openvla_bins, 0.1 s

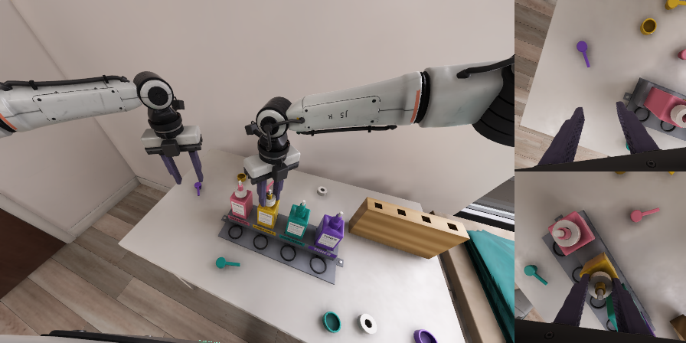R 35 80 510, 0 71 71, 89 -33 33, 37. L -209 20 529, 0 71 71, 99 -10 9, 54. Base. Camera 586, 0 -71 -70

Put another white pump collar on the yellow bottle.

128 128 128 128 160 160 66 128 128 128 128 128 128 108 128 128 128
